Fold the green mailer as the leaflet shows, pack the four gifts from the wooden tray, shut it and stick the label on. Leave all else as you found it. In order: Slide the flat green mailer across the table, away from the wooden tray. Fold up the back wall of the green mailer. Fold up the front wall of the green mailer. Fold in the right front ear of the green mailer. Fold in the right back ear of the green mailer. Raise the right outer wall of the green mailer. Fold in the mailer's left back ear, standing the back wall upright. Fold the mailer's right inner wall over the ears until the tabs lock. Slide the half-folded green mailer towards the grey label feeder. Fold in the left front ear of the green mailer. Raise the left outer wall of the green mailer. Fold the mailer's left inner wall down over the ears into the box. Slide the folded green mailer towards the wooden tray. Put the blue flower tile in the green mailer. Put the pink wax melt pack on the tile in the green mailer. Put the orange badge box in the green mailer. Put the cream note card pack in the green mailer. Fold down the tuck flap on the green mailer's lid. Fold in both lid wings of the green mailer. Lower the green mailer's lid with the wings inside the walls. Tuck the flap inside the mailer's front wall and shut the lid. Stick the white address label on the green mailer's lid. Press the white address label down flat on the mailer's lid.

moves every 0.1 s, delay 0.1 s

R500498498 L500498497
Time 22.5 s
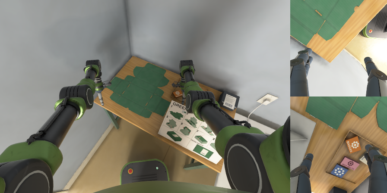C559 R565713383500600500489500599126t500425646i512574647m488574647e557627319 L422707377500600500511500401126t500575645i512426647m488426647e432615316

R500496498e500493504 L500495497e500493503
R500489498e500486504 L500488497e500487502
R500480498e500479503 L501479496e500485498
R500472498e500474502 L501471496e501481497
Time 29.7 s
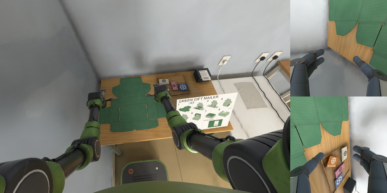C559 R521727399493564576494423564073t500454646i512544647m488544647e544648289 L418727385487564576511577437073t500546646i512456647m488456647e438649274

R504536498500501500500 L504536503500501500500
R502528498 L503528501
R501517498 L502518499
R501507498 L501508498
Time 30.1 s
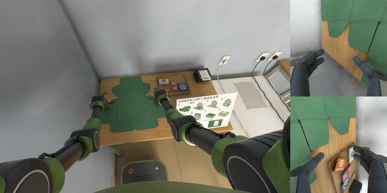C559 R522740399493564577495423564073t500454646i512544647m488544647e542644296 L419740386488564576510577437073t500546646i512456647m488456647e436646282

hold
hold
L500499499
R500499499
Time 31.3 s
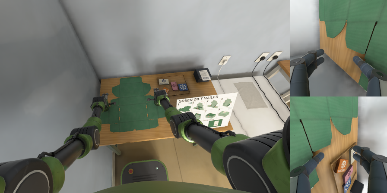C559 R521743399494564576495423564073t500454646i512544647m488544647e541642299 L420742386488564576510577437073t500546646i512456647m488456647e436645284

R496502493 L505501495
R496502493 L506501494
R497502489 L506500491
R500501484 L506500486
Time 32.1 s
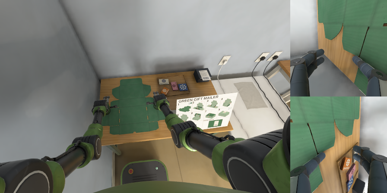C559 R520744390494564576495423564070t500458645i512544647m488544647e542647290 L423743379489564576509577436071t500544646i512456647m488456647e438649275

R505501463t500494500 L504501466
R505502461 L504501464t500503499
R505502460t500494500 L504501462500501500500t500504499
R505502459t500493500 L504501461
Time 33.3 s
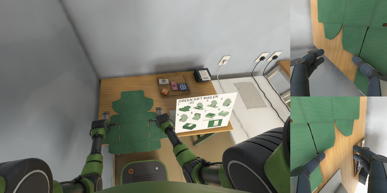C559 R524744355495564576496423564070t500457646i512544647m488544647e553656253 L427743345490564576508577436070t500543645i512456647m488456647e443656239

R503503478t500488499 L502502479t500509500
R502503486
Rt500488499 Lt500509500
Rt500487499 Lt500509500
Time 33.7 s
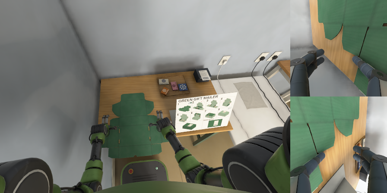C559 R525744349495564577496423564071t500457646i512544647m488544647e555656247 L427743340490564576508577436071t500544645i512456647m488456647e445655233

Lt500510500
Rt500487499
R501501498500499499500t500487499 L500502498t500500501i500504500m500504500
R504492502498498498500t500486499 L499494497500502500500t500489501i500512500m500512500
R507483508496495496500 L497487496499505500500t500489500
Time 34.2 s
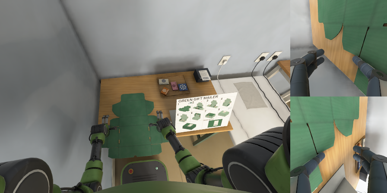C559 R525744349495564577496423564071t500456646i512544647m488544647e556655246 L427743340490564576508577436071t500544645i512456647m488456647e445655232

R507485513494491493500t500489499 L500483493500509500500t500496499i500502499m500502499
R504491517493487490500t500499500 L504486486499512500500t500485496i500511498m500511498
R501500517491485488500t500508501 L510493479499515500500t500497500i500503500m500503500
R500504517490484488500t500511501 L513497475499517501500t500491498i500508499m500508499
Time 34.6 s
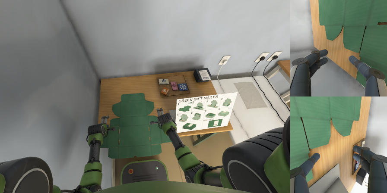C559 R527740352494568573488427567084t500443645i512544647m488544647e554656249 L427740338495565576504576435053t500535646i512465647m488465647e446655229

R499505517490483488500 L515500473499517501500t500504502i500499501m500499501
R498505516490483488500 L516501472500517501500t500503501
R499505516490483488500 L516501472500517500500
R500505516490483488500 L516501471499518500500t500502500
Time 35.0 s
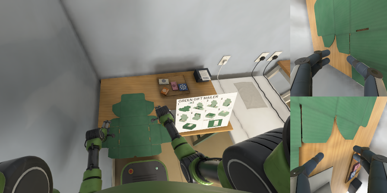C559 R527742358490578562462439570074t500454646i512544647m488544647e551655260 L433739329511566574489575435043t500530645i512470647m488470647e448654222

R501505516491483488500 L516501472499518500500
R502505516492482487500 L516502472499518501500
R504504516492482487500 L516501472499517501500
R506503515493481488500 L516501472499517501500
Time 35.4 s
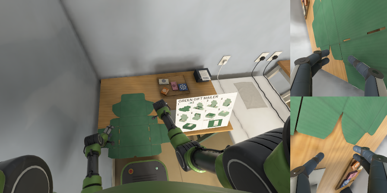C559 R527744364490585551440454566073t500454646i512544647m488544647e547654271 L438739319526567570476574438046t500532645i512469647m488469647e450652216

R508502515494481488500 L516501472500516502500
R510502515495481488500 L516501472500515502500
R512501515496481488500 L516501472500515502500
R515501515497481488500 L517501471500516502500
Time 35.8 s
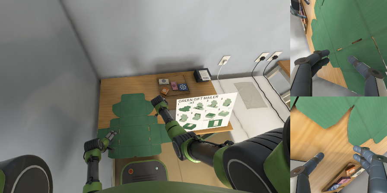C559 R529745369492590543421468553073t500454646i512544647m488544647e544651281 L444740310537568563463573443046t500532645i512469647m488469647e453650211

R517500514498480489500 L516501472500517501500
R519499514499480489500 L516501472499518501500
R521498514499479490500 L516501473498519499500
R522498513500479490500 L516502473497520499500
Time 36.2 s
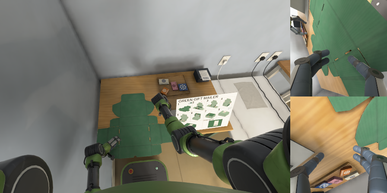C559 R534746373495592539409479537073t500454646i512544647m488544647e543649286 L449740302546569556453573450046t500532645i512469647m488469647e454648206

R523497512500479490500 L516501473497520499500
R524497513501479490500 L516501473498519500500
R523497513501479490500 L517501473499518500500
R522497512501480491500 L516501474499517500500
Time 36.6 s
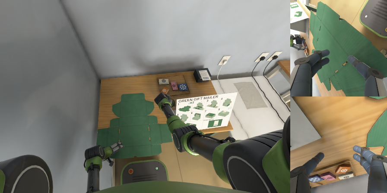C559 R542745379496593537401492510073t500454646i512544647m488544647e544649287 L455741291559570540442571461046t500532645i512469647m488469647e454647203

R516498508501486493500 L511501481499512500500
hold
hold
hold
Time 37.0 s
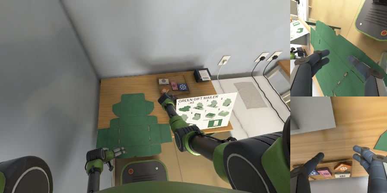C559 R548744382497593537400500492073t500454646i512544647m488544647e546649287 L460741284564571530436571470046t500532645i512469647m488469647e453646201

hold
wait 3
L501500499
hold
hold
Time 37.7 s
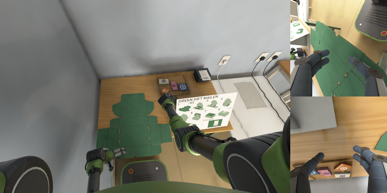C559 R548744382498593537400501491073t500454646i512544647m488544647e546649287 L460741284564571530436571470046t500532645i512469647m488469647e453646201

hold
R500499499t500510500i500512500m500512500
Rt500522501i500511501m500511501
Rt500524499i500519498m500519498
Rt500530492i500523494m500523494
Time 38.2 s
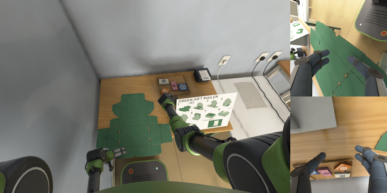C559 R548744382498593537400501491074t500459646i512549647m488549647e546649287 L460741284564571530436571470046t500532645i512469647m488469647e453646200

Rt500530488i500523493m500523493
Rt500529485i500521493m500521493
Rt500524485i500514495m500514495
Rt500521486i500511496m500511496
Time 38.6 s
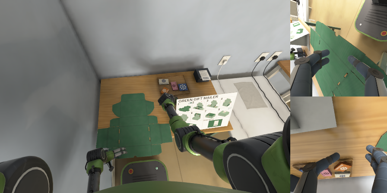C559 R548744382498593537400501491061t500499636i512577641m488577641e546649287 L460741284564571530436571470046t500532645i512469647m488469647e453646201

Rt500518487i500509496m500509496
Rt500515489i500508497m500508497
Ri500508496m500508496
Ri500507497m500507497
